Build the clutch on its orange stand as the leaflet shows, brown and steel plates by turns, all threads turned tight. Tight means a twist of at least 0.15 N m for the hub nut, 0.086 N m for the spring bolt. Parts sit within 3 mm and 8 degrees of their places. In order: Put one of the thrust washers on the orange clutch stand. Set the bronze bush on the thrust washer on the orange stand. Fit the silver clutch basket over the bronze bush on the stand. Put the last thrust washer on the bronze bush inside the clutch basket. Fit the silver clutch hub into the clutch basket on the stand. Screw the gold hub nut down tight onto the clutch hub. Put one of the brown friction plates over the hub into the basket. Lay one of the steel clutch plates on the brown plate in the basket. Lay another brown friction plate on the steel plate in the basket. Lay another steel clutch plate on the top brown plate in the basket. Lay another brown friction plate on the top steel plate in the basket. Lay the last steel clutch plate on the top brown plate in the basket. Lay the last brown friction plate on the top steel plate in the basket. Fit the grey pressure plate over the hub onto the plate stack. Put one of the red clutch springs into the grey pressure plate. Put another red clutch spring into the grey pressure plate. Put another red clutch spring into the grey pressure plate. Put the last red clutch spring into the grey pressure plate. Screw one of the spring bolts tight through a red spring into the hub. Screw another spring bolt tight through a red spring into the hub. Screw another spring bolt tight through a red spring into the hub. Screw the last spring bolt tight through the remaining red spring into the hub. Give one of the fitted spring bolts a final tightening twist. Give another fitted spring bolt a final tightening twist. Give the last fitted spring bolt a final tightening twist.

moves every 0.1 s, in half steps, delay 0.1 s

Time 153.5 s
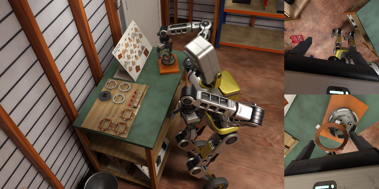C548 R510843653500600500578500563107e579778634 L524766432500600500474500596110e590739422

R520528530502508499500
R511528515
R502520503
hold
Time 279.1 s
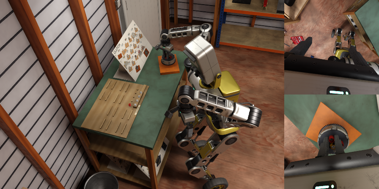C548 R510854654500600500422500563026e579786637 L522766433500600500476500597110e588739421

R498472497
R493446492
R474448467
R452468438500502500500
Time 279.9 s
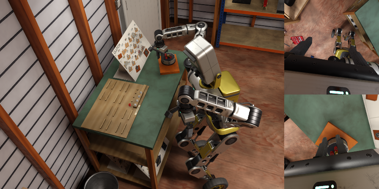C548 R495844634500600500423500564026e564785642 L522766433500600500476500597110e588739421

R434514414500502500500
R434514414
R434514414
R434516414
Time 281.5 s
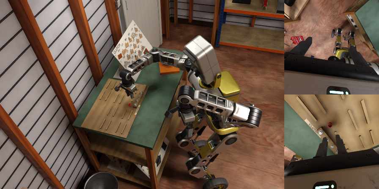C548 R440860561500600500424500565026e488815612 L522766433500600500476500597110e588739421

R492544491
R498532497
R500516500500502500500
hold
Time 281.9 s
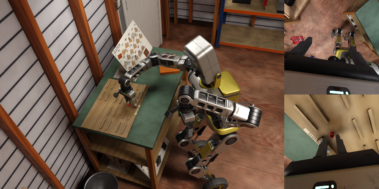C548 R439869559500600500424500565026e488818611 L522766433500600500476500597110e588739421

R500500500
hold
R500502500
R501514502500504500500
R501526502500506500500
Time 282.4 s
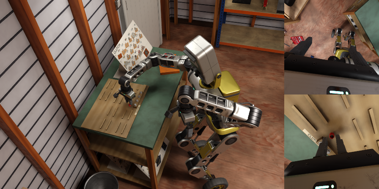C548 R439870559500600500426500567026e488818611 L522766433500600500476500597110e588739421

R500528500500504500500
R500522500
R500512500
hold
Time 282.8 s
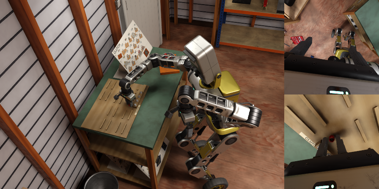C548 R439875559500600500427500568026e489820611 L522766433500600500476500597110e588739421

hold
R500500500500500500475
hold
hold
hold
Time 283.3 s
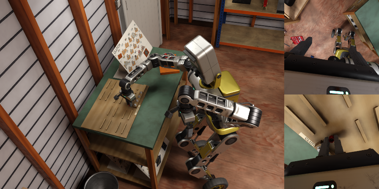C548 R439875559500600500427500568016e489820611 L522766433500600500476500597110e588739421

R500498500
R500486500
R501470502
R508452509
R519440524
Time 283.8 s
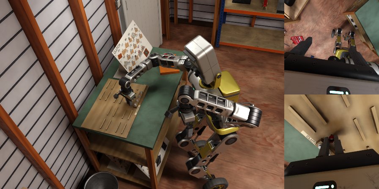C548 R439869560500600500427500568016e489818612 L522766433500600500476500597110e588739421

R536444546
R551458568500498500500
R560470579
R563478581
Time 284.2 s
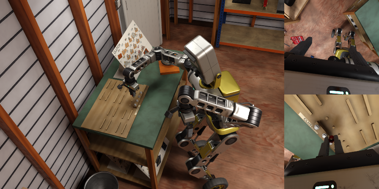C548 R450859573499600500426499568016e499812625 L522766433500600500476500597110e588739421

R564482583499498498500
R564484583
R564482583
R564482583
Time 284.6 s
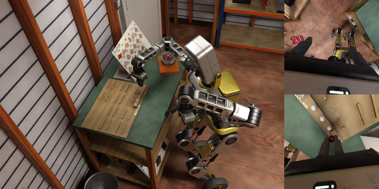C548 R464855592500600500426500567016e518803639 L522766433500600500476500597110e588739421

R564482583500498500500
R564482583e606448524
R564482583
R564482583499498498500
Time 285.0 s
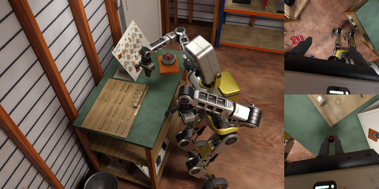C548 R478851611500600500425500566016e541792644 L522766433500600500476500597110e588739421

R564482583
R564482583500498500500
R564482583e585480483
R563482584
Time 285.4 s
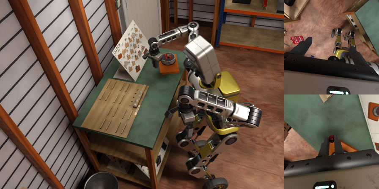C548 R492847629500600500424500565016e562784642 L522766433500600500476500597110e588739421

R563484584500498500500
R564484583
R563482581
R562484579502498499500
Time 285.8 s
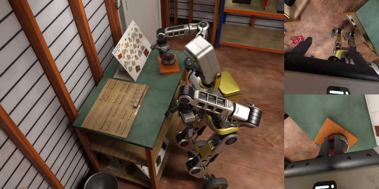C548 R506843648500600499423500564016e577782637 L522766433500600500476500597110e588739421

R557490574
R549498564
R535516544
R521532527500498500500
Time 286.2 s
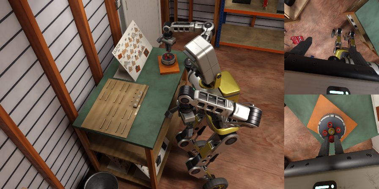C548 R516844662500600500423500564016e582782634 L522766433500600500476500597110e588739421

R510534513
R502528503
R500516500
hold
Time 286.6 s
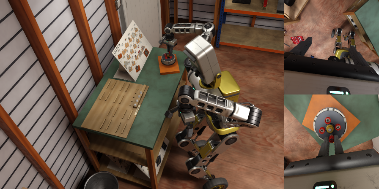C548 R517849663500600500422500563016e582784635 L522766433500600500476500597110e588739421

hold
R500500500
R500504500
R500506500
R500508500
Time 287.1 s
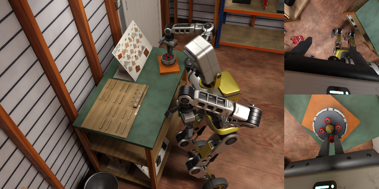C548 R517850663500600500422500563016e582784635 L522766433500600500476500597110e588739421

R500510500
R500512500
R500512500
R500510500
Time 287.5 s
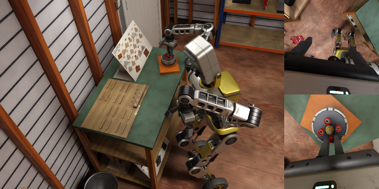C548 R517853663500600500422500563016e582784635 L522766433500600500476500597110e588739421

R500506500
hold
hold
R500500500500500500510
R500500500500500500507
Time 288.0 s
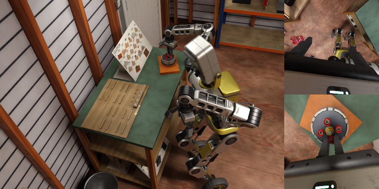C548 R517854663500600500422500563016e582784635 L522766433500600500476500597110e588739421

hold
hold
R500498500
R499476498
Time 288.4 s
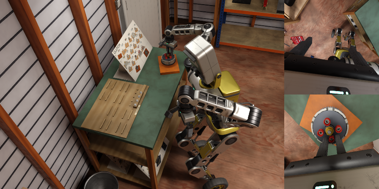C548 R517854663500600500422500563023e582784635 L522766433500600500476500597110e588739421

R497450495500496500500e504492495
R479448473500488500500e497492499
R459462445500482500500e487494505
R444484428500478500500
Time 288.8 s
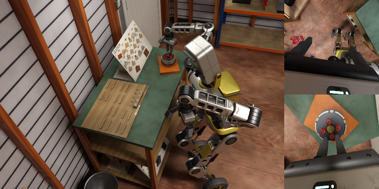C548 R514844659500600500419500558023e581783635 L522766433500600500476500597110e588739421

R439502420500476500500
R437512416500476500500
R437514416500476500500
R437512419500476500500
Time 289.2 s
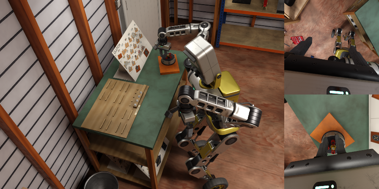C548 R501845641500600500409500542023e571783639 L522766433500600500476500597110e588739421

R438512418500476500500
R437514416498476501500
R438514418498476501500
R438512418500476500500
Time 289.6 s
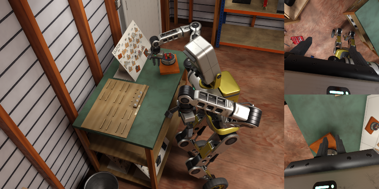C548 R488847622500600500403500525023e554787644 L522766433500600500476500597110e588739421

R437512419500476500500
R437514419500476500500
R438514418498476501500
R438514418498476501500
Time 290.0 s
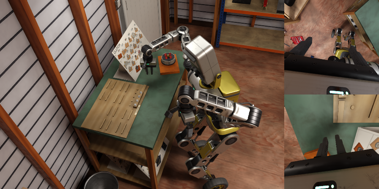C548 R474850604500600501400500506023e531797643 L522766433500600500476500597110e588739421

R440514421500478500500
R448526431500478500500e416538468
R459538445500480500500
R473544465500484500500
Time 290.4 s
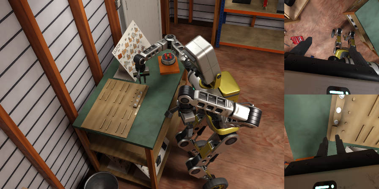C548 R462855588500600500401501489023e513806636 L522766433500600500476500597110e588739421

R485548479498488501500
R494542490
R498530497501498502500
R500516500
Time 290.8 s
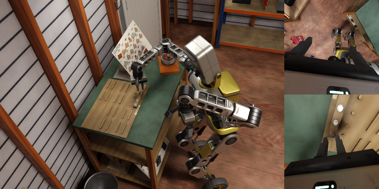C548 R459864583500600500402500482023e510809634 L522766433500600500476500597110e588739421

R500506500
hold
hold
R499512503500506500500
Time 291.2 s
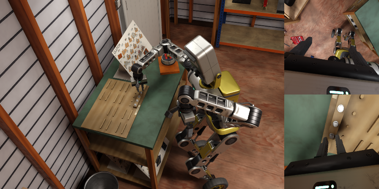C548 R459866583500600501402500482023e510809634 L522766433500600500476500597110e588739421

R500524504500510500500
R501526502500508500500
R500518500
R500510500
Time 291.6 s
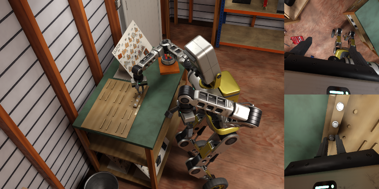C548 R459871584500600501401500487023e510810634 L522766433500600500476500597110e588739421

hold
hold
hold
R500498500500500500484
hold
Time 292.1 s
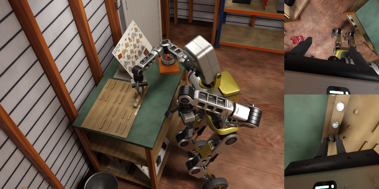C548 R459871584500600500401500487020e510810634 L522766433500600500476500597110e588739421

hold
hold
R500492500
R500476500
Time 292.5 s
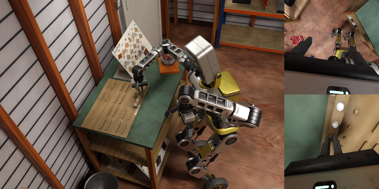C548 R459871584500600501401500487011e510810634 L522766433500600500476500597110e588739421

R502458503
R506440510499496498500
R518434527499490498500
R536442553500484500500
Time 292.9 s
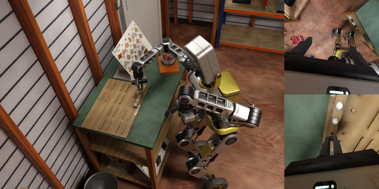C548 R460860586500600500401500485011e513806636 L522766433500600500476500597110e588739421

R548456574498482501500
R553468583500482500500
R556478585500482500500
R556480585500480500500
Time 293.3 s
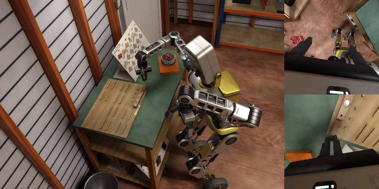C548 R470851602500600500404500472011e533796643 L522766433500600500476500597110e588739421

R556480585500480500500e595464508
R556480585500482500500e592470500
R557480587499482498500
R557478587499480498500
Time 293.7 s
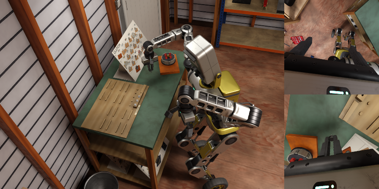C548 R483847621500600500409500458011e554788644 L522766433500600500476500597110e588739421

R555478586500480500500
R555480586503482501500
R555480586500482500500
R555480583500480500500
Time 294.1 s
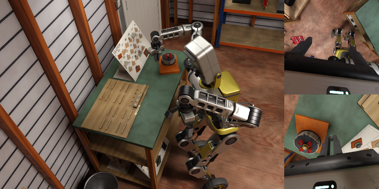C548 R495842641500600500416500446011e569784640 L522766433500600500476500597110e588739421

R552482578500482500500
R546486571502484499500
R536500558502486499500e518506494
R527518542502488499500e514510496
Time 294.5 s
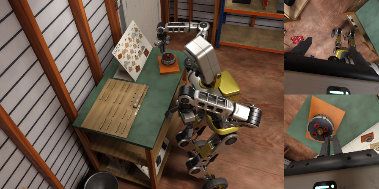C548 R506839658500600500424500435011e575784638 L522766433500600500476500597110e588739421

R517528525500492500500e509514499
R507528512e504508500
R502520503
hold
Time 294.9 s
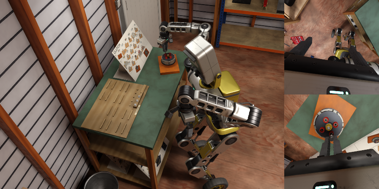C548 R509845662500600500427500432011e576786638 L522766433500600500476500597110e588739421

hold
hold
R500500500492500493500
R498502501483500487500
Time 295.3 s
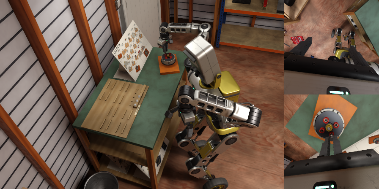C548 R509845662502600497427500432011e575786639 L522766433500600500476500597110e588739421

R496502500489500488500
hold
R502498499500500500500
hold
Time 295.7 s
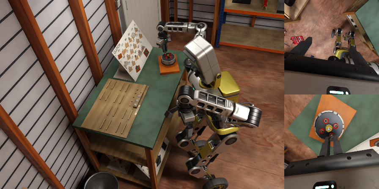C548 R509845662507599492427500432011e571786640 L522766433500600500476500597110e588739421

hold
R500502500497500502500
R501504502494500501500
R501508502
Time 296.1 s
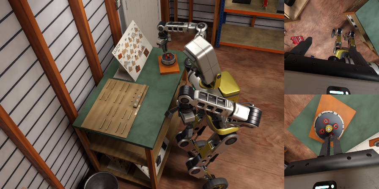C548 R509846663506599490427498432011e571786640 L522766433500600500476500597110e588739421

R500510500
R500510500
R500512500
R500512500
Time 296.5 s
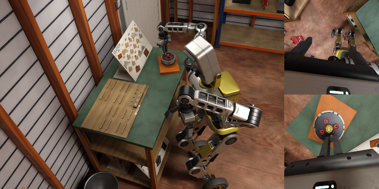C548 R509848663507599489427498432011e571787640 L522766433500600500476500597110e588739421

R500510500
R500512500
R500500500
hold
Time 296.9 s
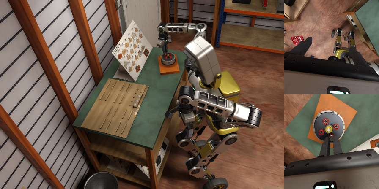C548 R509848663506599490427498432011e571787640 L522766433500600500476500597110e588739421

hold
hold
hold
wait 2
R500502500
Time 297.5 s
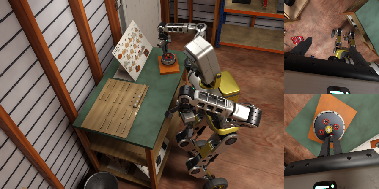C548 R509848663507599489427498432011e571787640 L522766433500600500476500597110e588739421

hold
R498502501
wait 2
R500504500
R500510500
R500514500
